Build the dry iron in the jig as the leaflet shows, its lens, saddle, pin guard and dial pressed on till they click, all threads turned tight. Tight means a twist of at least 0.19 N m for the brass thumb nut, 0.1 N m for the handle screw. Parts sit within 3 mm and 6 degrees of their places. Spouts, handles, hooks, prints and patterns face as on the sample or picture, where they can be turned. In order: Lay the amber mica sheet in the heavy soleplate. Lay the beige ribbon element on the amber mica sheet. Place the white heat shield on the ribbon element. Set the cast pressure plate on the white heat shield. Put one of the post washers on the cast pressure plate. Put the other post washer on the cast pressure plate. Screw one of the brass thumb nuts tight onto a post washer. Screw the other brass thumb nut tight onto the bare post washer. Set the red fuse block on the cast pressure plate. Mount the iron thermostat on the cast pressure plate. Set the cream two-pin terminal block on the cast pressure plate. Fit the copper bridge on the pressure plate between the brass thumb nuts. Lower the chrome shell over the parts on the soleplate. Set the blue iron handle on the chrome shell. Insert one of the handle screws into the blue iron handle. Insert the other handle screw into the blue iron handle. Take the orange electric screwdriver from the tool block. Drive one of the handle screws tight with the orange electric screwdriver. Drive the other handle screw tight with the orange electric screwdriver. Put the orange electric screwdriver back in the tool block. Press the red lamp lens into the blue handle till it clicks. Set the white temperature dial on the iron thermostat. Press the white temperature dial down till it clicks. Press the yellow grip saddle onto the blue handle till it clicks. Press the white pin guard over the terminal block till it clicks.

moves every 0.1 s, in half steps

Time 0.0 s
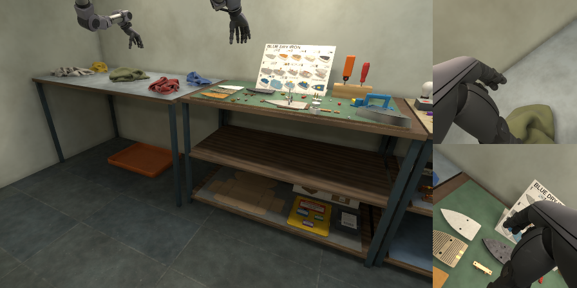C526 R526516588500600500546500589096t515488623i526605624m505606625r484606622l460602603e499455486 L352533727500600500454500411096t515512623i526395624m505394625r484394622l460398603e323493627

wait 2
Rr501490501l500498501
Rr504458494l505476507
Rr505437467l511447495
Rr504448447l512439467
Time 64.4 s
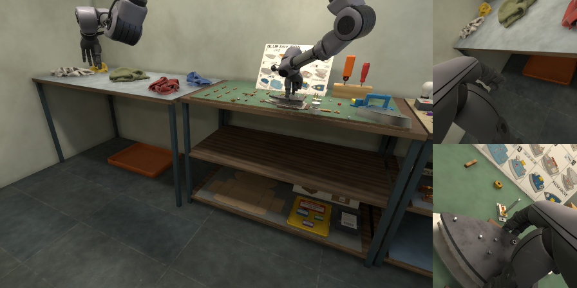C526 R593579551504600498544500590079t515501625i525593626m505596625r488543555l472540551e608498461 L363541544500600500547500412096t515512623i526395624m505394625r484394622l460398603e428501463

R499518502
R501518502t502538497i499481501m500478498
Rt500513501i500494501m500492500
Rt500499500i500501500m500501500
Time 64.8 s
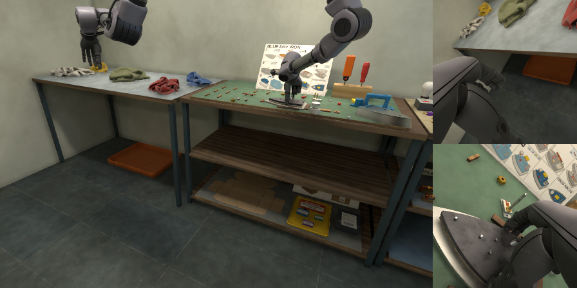C526 R593583552504600498544500590080t515500625i525593626m505596626r488543555l472540551e607499462 L363541544500600500547500412096t515512623i526395624m505394625r484394622l460398603e428501463

hold
Ri500501500m500501500
Rt500501500i500501500m500501500
R501500498t500499500i500503500m500503500
Rt500493499i501507500m500508500r500499503l500499502
Rt500490498i501509499m500508500r500499505l500499504
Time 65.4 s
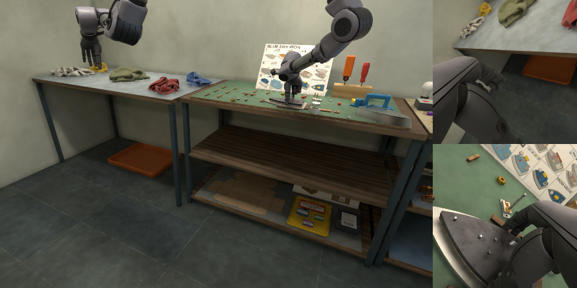C526 R593583551504600498544500590093t515493624i525600626m505603626r488543557l472540552e607499462 L363541544500600500547500412096t515512623i526395624m505394625r484394622l460398603e428501463

Rt500493499r500499505l500499504
Rt500497499i500503499r500499505l500499505
Rr500499505l500499504
R500498500r500499504l500499504
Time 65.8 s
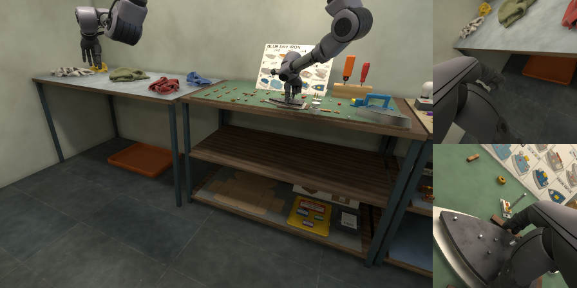C526 R593583551504600498544500590096t515488623i526603625m505606626r488541563l473538557e607499462 L363541544500600500547500412096t515512623i526395624m505394625r484394622l460398603e428501463

R499488502r500499503
R499476502i500503499r500499502
R502462501
R502456499
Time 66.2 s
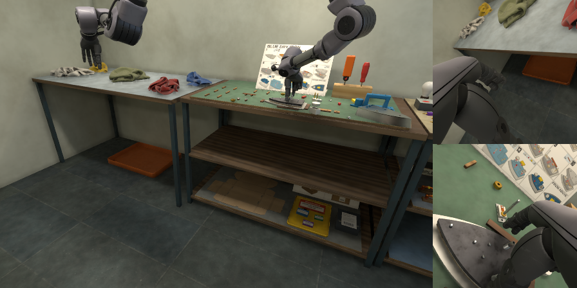C526 R593577552504600498544500590096t515488623i526605625m505606626r489540566l473538559e608497461 L363541544500600500547500412096t515512623i526395624m505394625r484394622l460398603e428501463

R500456500
R498466499
R500478500
R502488501
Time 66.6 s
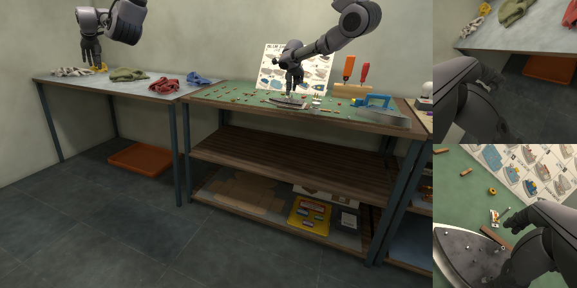C526 R593571552504600498544500590096t515488623i526605624m505606626r489540566l473538559e611495459 L363541544500600500547500412096t515512623i526395624m505394625r484394622l460398603e428501463

R499492502
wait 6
R501500498
hold
hold
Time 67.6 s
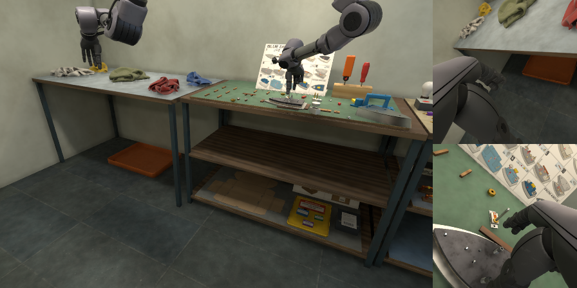C526 R593570552504600498544500590096t515488623i526605624m505606626r489540566l473538559e611495459 L363541544500600500547500412096t515512623i526395624m505394625r484394622l460398603e428501463

hold
Rm500499500
Rm500482499
Rm500456487
Ri500499500m500443463
Rm500459455
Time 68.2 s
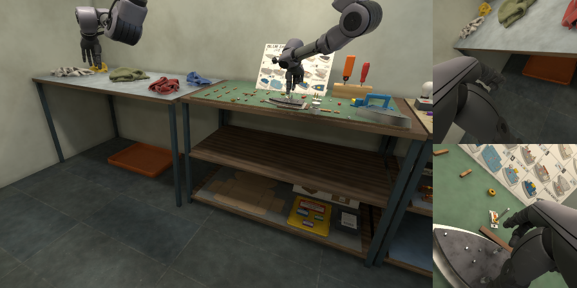C526 R593570551504600498544500590080t515488623i526605625m505562612r489540566l473538559e611495459 L363541544500600500547500412096t515512623i526395624m505394625r484394622l460398603e428501463

Rm500481467
Rt500499500
Rm500498493
hold
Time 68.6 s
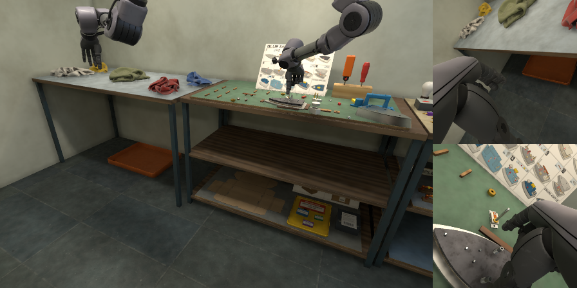C526 R593570551504600498544500590069t515488623i525600626m505544578r489540566l473538559e612495459 L363541544500600500547500412096t515512623i526395624m505394625r484394622l460398603e428501463

Rm500500496
R491502504500496500500t500503501i500499500
R474506509500490500500t500507502i499496500
R449512518499482502500t500510501i499494499
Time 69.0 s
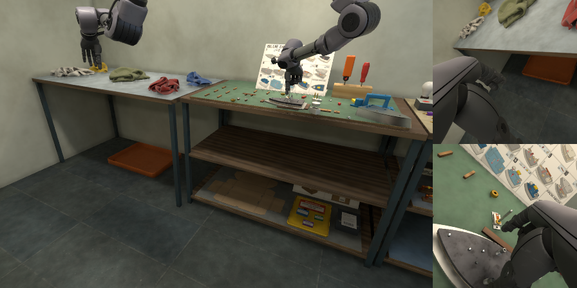C526 R591570552504600498541500591064t515490624i525596627m505544574r489540566l473538559e609496459 L363541544500600500547500412096t515512623i526395624m505394625r484394622l460398603e428501463

R428516527499470502500t500511501i499496499
R413520533501458502500t500511498i500497498
R406522535501450504500t501510493i500496497
R404522536501446504500t500510489i499493493
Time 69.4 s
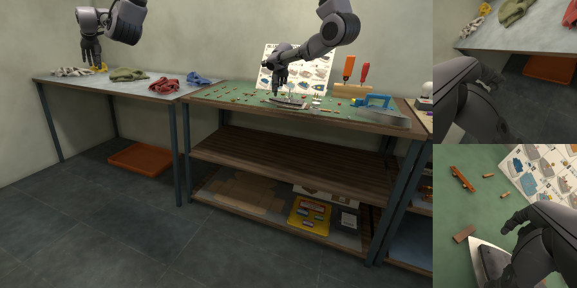C526 R574575559503600499515501599047t515505623i524590626m505544574r489540566l473538559e597503462 L363541544500600500547500412096t515512623i526395624m505394625r484394622l460398603e428501463

R401522538501444504500t500510486i499491489
R408522536501448504500t500510490i500490486
R416520532501456504500t500510494i499491490
R432516526499466504500t500511498i499491495
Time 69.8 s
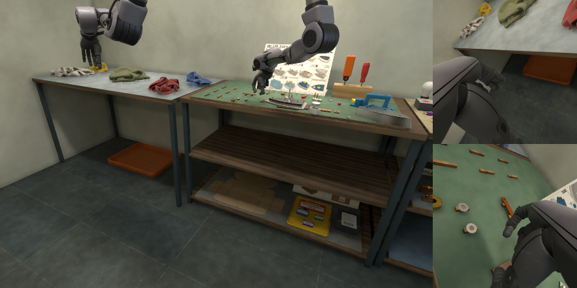C526 R555579566501600500478500598027t515518609i524577611m505544574r489540566l473538559e585509469 L363541544500600500547500412096t515512623i526395624m505394625r484394622l460398603e428501463

R444512521499476504500t500507499i499490499
R460508515499484502500i499495500
R476506510500490500500i500496500
R489504503
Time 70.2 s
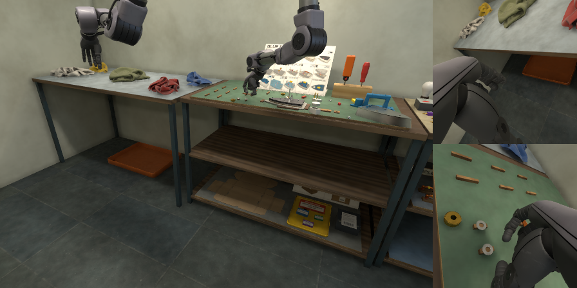C526 R546581570500600500465500594016t516525608i523569610m505544574r489540566l473538559e579512474 L363541544500600500547500412096t515512623i526395624m505394625r484394622l460398603e428501463

R495502503
Ri500497499
Rt501507498i499490496m500500497r500500498l500500498
R500500500t500501500i500501500m500500501r500499500l500500501
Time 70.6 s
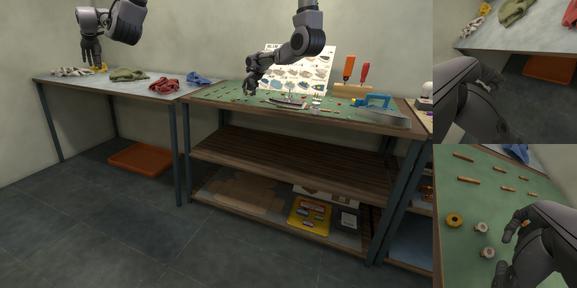C526 R545581570500600500465500594012t516526608i522564608m505544574r489540566l473538559e579512474 L363541544500600500547500412096t515512623i526395624m505394625r484394622l460398603e428501463

Ri500503501m500500501r500500501l500500501
Rr500500501
R496504501
R487514500499498502500
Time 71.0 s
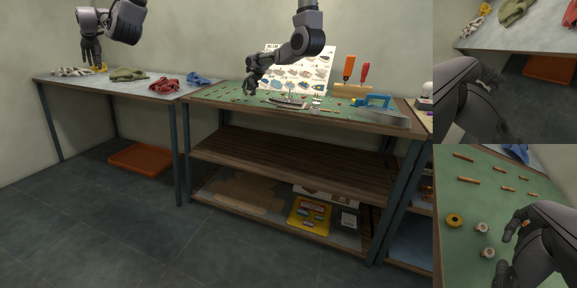C526 R545582570500600500465500594014t516526608i523567609m505544574r489540566l473538560e578512474 L363541544500600500547500412096t515512623i526395624m505394625r484394622l460398603e428501463

R482520499
R485522500
R492518500
R498514501
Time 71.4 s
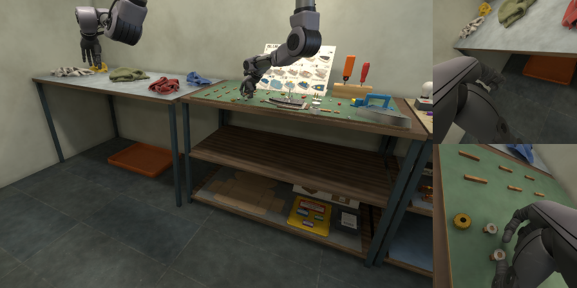C526 R542586570500600500464500593014t516526608i523567609m505544574r489540566l473538560e576512475 L363541544500600500547500412096t515512623i526395624m505394625r484394622l460398603e428501463

R500512500
R500510500
R500506500
hold
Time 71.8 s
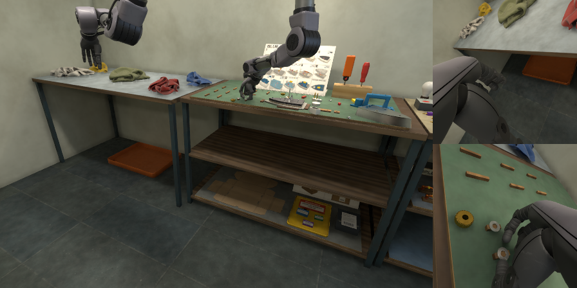C526 R542588570500600500464500593014t516526608i523567609m505544574r489540566l473538560e575513476 L363541544500600500547500412096t515512623i526395624m505394625r484394622l460398603e428501463

hold
Rt500502500i500499500
Rt500505500i500495500
hold
Ri500495500
Ri500495500
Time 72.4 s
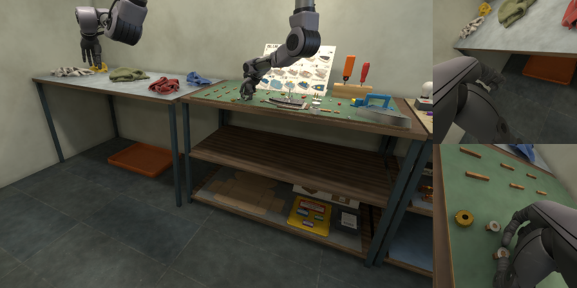C526 R542588570500600500464500593008t516530608i522563609m505544574r489540566l473538560e575513476 L363541544500600500547500412096t515512623i526395624m505394625r484394622l460398603e428501463

Rt500501500i500495500
Rt500502500i500495500
Rt500503500i500495500
Rt500501499i500499499
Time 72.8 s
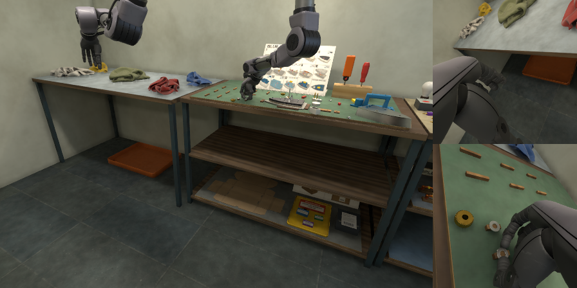C526 R542588570500600500464500593004t515531609i522558610m505544574r489540566l473538560e575513476 L363541544500600500547500412096t515512623i526395624m505394625r484394622l460398603e428501463

Rt501503498i500497497m500500497r500500498l500500498
Rt501504498i500497497r500500497
R500494500t501505498i500495498m500500497r500500497l500500497
R500488500m500500497r500500497
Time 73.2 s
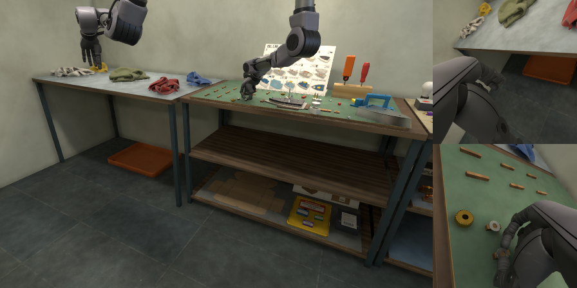C526 R542588570500600500464500593005t515531608i522558609m505544572r489540564l473538558e575513476 L363541544500600500547500412096t515512623i526395624m505394625r484394622l460398603e428501463

R500486500m500500497r500500497l500500498
R500486500m500500497r500500497l500500498
R500482500
R500480500m500500497r500501497l500500498
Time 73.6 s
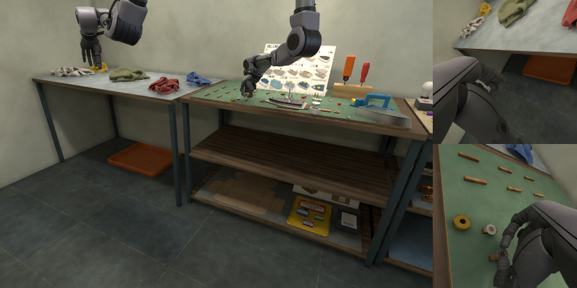C526 R542585570500600500464500593005t515531609i522557610m505544568r489540560l473538555e576512475 L363541544500600500547500412096t515512623i526395624m505394625r484394622l460398603e428501463

R500484500
R500490500
R500494500m500501498r500501499l500501498
R500496500
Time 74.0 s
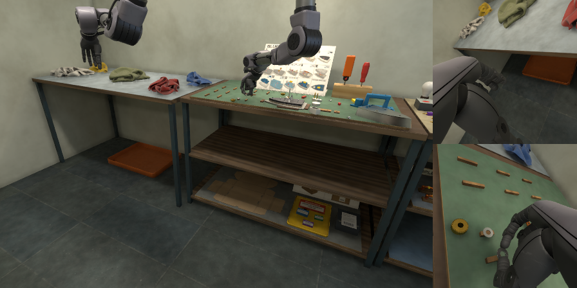C526 R542582570500600500464500593005t515531609i522557610m505544566r488541558l473538553e576512474 L363541544500600500547500412096t515512623i526395624m505394625r484394622l460398603e428501463

hold
hold
R519498493500494500500
R540496485500484500500
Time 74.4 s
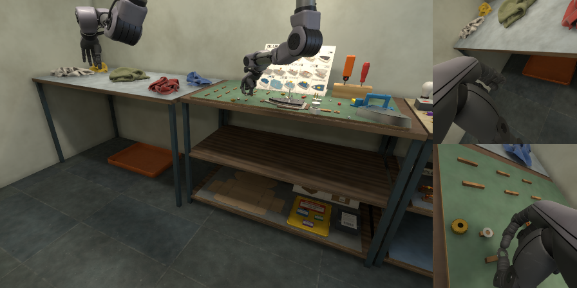C526 R543581570499600500463500593005t515531609i522557610m505545564r488542557l473539552e577512474 L363541544500600500547500412096t515512623i526395624m505394625r484394622l460398603e428501463

R568494474500470500500
R587490467500456500500
R598488464500446500500
R601488463500440500500
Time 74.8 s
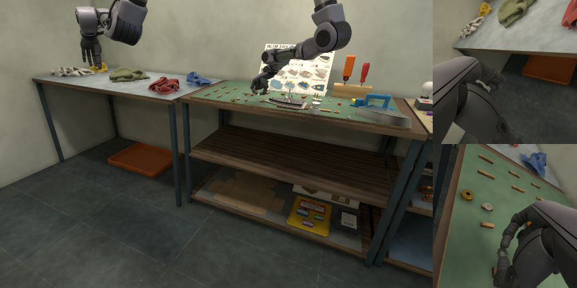C526 R559580563500600500438500578005t515531609i522557610m505545564r488542557l473539552e603506474 L363541544500600500547500412096t515512623i526395624m505394625r484394622l460398603e428501463

R603488461499436502500
R601488461499438502500
R594488465499446502500
R582490468498452499500
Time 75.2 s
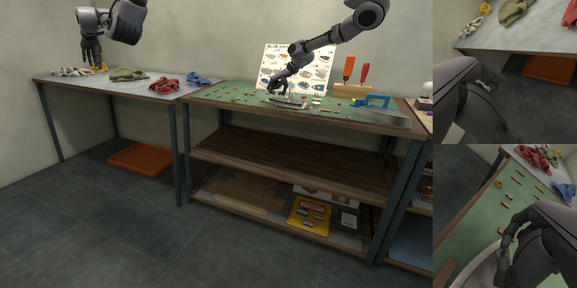C526 R580577555500600500411500545005t515531608i522557610m505545564r488542557l473539552e635485486 L363541544500600500547500412096t515512623i526395624m505394625r484394622l460398603e428501463

R567492476498464499500
R551494482500476500500
R535496487499486502500
R521498492
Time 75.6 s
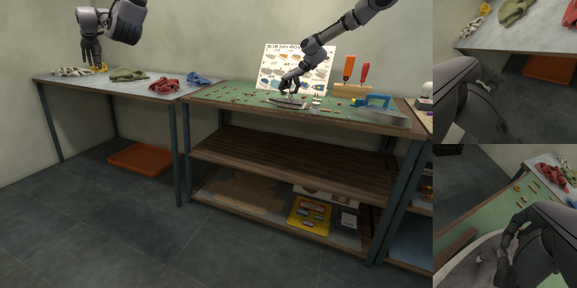C526 R591576551500600500404500527005t515531608i522557610m505545564r488542557l473539552e646471497 L363541544500600500547500412096t515512623i526395624m505394625r484394622l460398603e428501463

R509500496498498499500
R503500497498498499500
hold
hold
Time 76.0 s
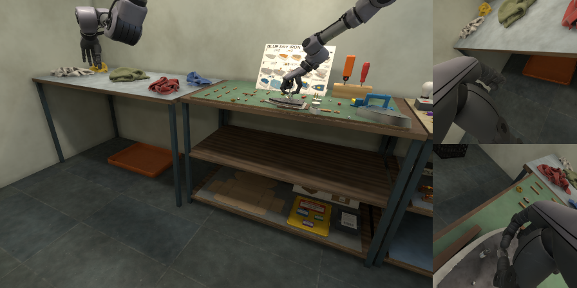C526 R593576550500600499403500524005t515531608i522557610m505545564r488542557l473539552e647469499 L363541544500600500547500412096t515512623i526395624m505394625r484394622l460398603e428501463

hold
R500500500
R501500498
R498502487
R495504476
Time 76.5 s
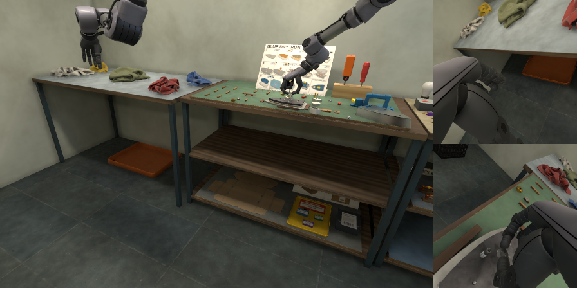C526 R592576549500600499403500524005t515531608i522557610m505545564r488542557l473539552e647469498 L363541544500600500547500412096t515512623i526395624m505394625r484394622l460398603e428501463

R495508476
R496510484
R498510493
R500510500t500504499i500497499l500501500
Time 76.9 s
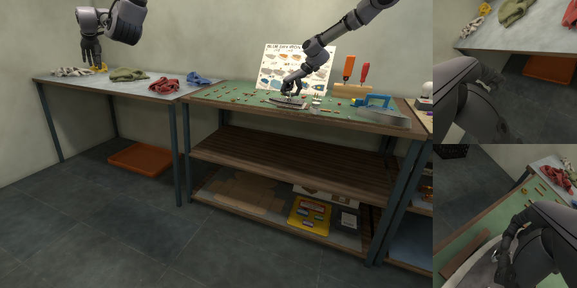C526 R591578545500600499403500525000t516535607i521553608m505545564r488542557l473539552e646471494 L363541544500600500547500412096t515512623i526395624m505394625r484394622l460398603e428501463

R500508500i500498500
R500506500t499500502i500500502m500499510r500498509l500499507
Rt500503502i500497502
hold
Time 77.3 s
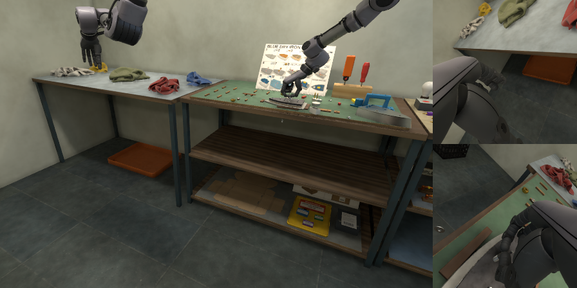C526 R591579545500600499403500525000t516537607i521551609m505543572r489540564l473538557e645473493 L363541544500600500547500412096t515512623i526395624m505394625r484394622l460398603e428501463

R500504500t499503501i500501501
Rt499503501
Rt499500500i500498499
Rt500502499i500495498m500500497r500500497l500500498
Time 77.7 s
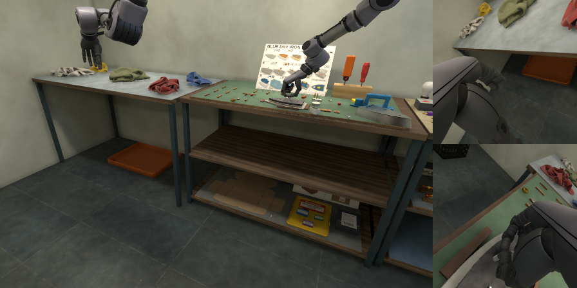C526 R592578545500600499403500524000t516540607i521552609m505544574r489540566l473538559e645472493 L363541544500600500547500412096t515512623i526395624m505394625r484394622l460398603e428501463

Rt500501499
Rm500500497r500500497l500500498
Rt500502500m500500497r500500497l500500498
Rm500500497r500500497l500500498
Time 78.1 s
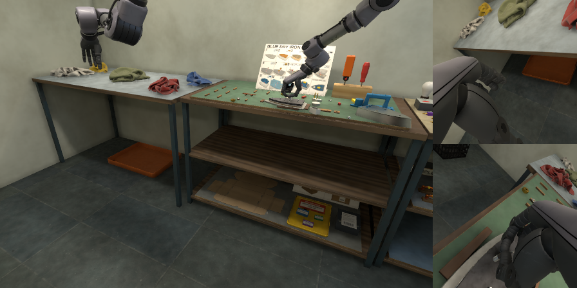C526 R591579545500600499403500524000t516539607i521549608m505544571r489540563l473538557e645473493 L363541544500600500547500412096t515512623i526395624m505394625r484394622l460398603e428501463

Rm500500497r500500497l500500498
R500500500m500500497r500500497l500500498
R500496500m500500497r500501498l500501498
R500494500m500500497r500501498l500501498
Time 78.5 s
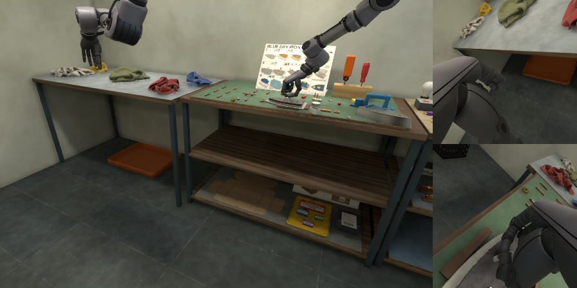C526 R591579545500600499403500524000t516539607i521549608m505544567r489540559l473538554e645472493 L363541544500600500547500412096t515512623i526395624m505394625r484394622l460398603e428501463

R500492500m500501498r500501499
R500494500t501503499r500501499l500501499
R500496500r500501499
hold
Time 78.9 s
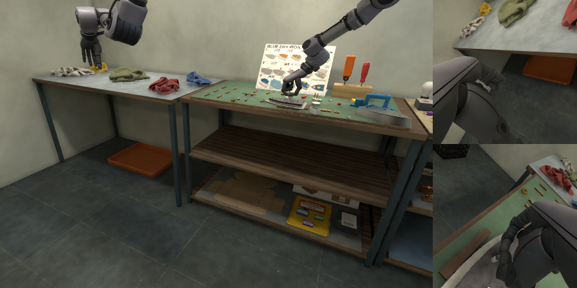C526 R591577545500600499403500524000t516539607i521549609m505545565r488542558l472540552e646471494 L363541544500600500547500412096t515512623i526395624m505394625r484394622l460398603e428501463

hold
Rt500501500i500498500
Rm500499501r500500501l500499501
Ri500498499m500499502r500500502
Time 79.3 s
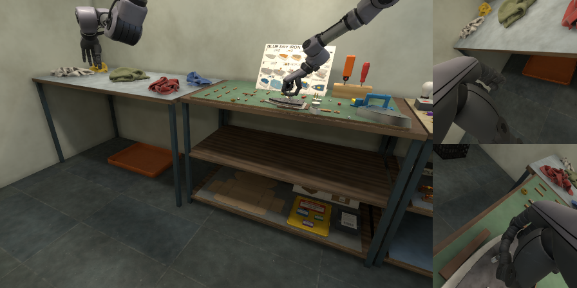C526 R591577545500600499403500524000t516539608i521549609m505545565r488542557l472540553e646471494 L363541544500600500547500412096t515512623i526395624m505394625r484394622l460398603e428501463

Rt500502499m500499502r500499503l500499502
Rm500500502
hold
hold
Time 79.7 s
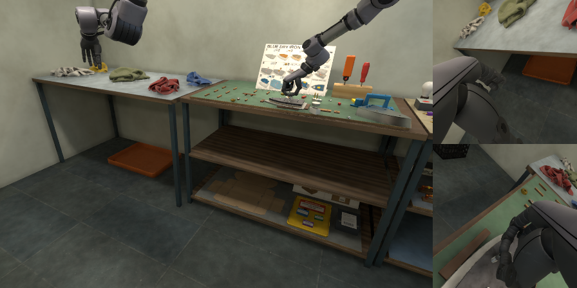C526 R591577545500600499403500524000t515539608i521549609m505544567r488541560l473539554e646471494 L363541544500600500547500412096t515512623i526395624m505394625r484394622l460398603e428501463

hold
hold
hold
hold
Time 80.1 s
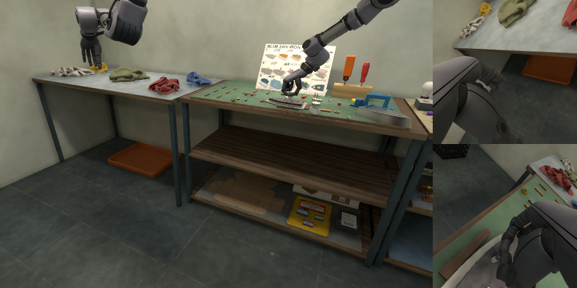C526 R591577545500600499403500524000t515539608i521549609m505544568r488541560l473539554e646471494 L363541544500600500547500412096t515512623i526395624m505394625r484394622l460398603e428501463

hold
R503486503t501501499i500499499m500500501r500500501
R506474508t500496500i500506500m500500503r500500503l500499502
R514470523t500489502i501514501m500500505r500499505l500499504
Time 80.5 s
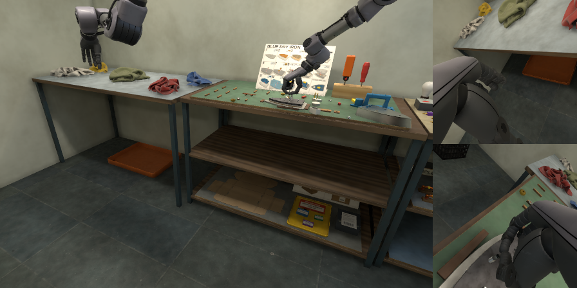C526 R592575545500600499403500525000t515539608i521550609m505544568r488541561l473539555e648467497 L363541544500600500547500412096t515512623i526395624m505394625r484394622l460398603e428501463

R521476535t500487501i502516501m500500505r500499505l500499505
R522482538m500500504
R520488531
R511492518t500499500i500502500
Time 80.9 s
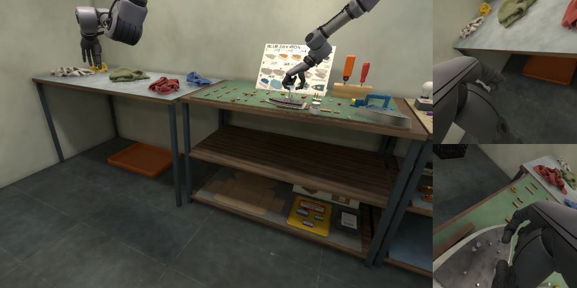C526 R596570553500600499403500525014t515526608i523566610m505544574r489540566l473537560e651458509 L363541544500600500547500412096t515512623i526395624m505394625r484394622l460398603e428501463

R507496510
R503498505
R503498505
hold
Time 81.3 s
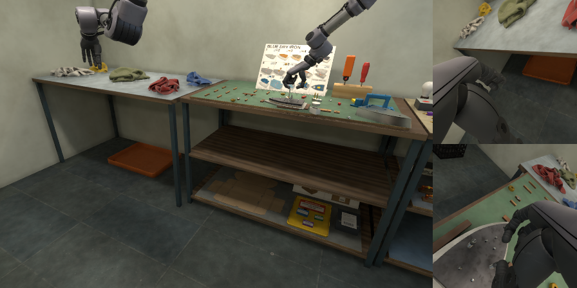C526 R597570554500600499403500524014t515526609i523567610m505544574r489540566l473537560e651456512 L363541544500600500547500412096t515512623i526395624m505394625r484394622l460398603e428501463

hold
hold
R515496505497498497500
R534492512494496492500
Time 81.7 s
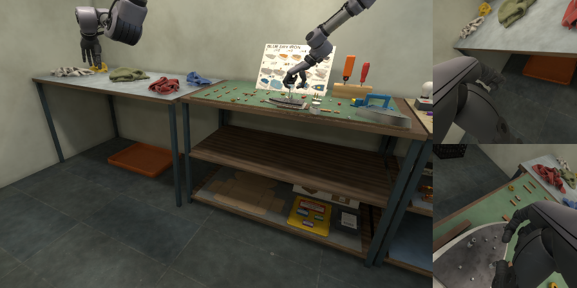C526 R598569554500600499403500524014t515526609i523567610m505544574r489540566l473537560e651455514 L363541544500600500547500412096t515512623i526395624m505394625r484394622l460398603e428501463

R558486521491494487500
R576484526488492484500
R589480532484490483500
R592476535483490487500
